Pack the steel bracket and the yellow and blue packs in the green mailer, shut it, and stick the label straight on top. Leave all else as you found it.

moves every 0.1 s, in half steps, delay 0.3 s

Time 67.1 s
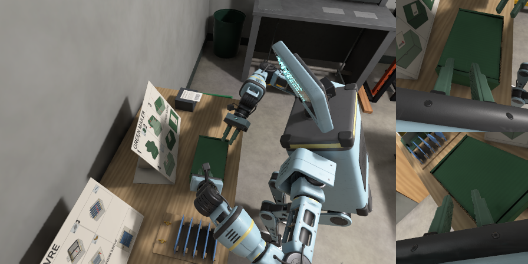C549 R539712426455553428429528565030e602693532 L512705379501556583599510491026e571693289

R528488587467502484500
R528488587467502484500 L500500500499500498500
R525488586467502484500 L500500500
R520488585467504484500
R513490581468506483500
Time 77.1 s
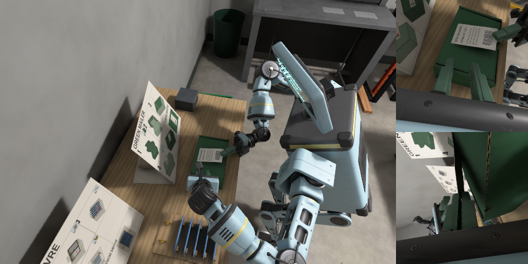C549 R531719408412513454517599496013e587667496 L511705379505557582600502492026e568693290

hold
R510498506 L502506517
R523494513 L504514538
R534484525 L510520562500498500500
R541474539e524468537 L511524578
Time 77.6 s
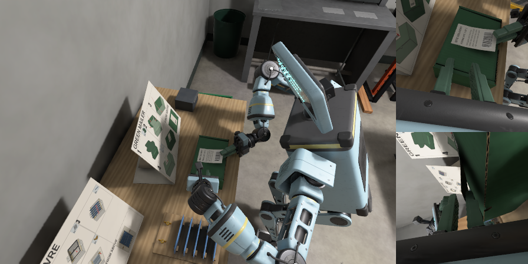C549 R532719408412513454517599496013e588667497 L511705380505557582600502492026e568693290

R539464556e538456555 L511528582500498500500
R534458573e550462573 L511528582500496500500
R528458587e559488600 L510528576
R524462593e570498612 L510528567
R519470592e576508607 L508532550
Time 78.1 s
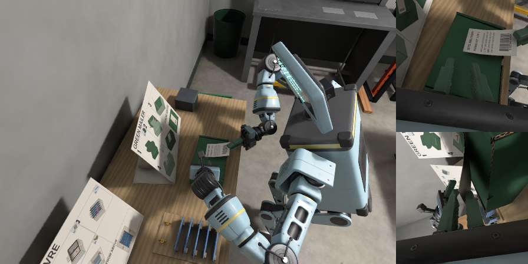C549 R540713417412513454517599496013e593661505 L513711396504557582600502493026e561692294

R516474582e576516593 L506532533e482492514
R511482560e560510563 L502528517
R508488537e540502538 L500518509
R502494517e519500515
Re505500506 L502496499
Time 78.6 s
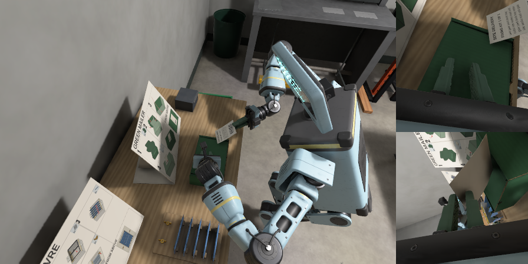C549 R547704441412513454517598496013e612661533 L516719412503557582600502495026e553691301

R500500500502500499500 L505488497
R500500500 L514482497
L527486495
L537494494
L535506493
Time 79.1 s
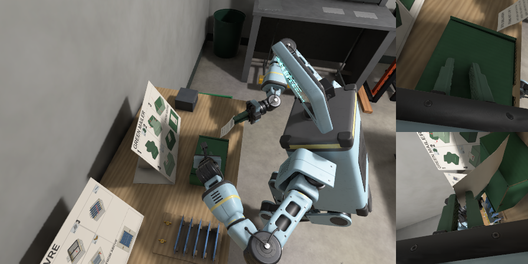C549 R548702446412514454517598497013e617660537 L517720413503557582600502495026e553691301

L529514494
L516518496
L504518500
L500512500
L500508500
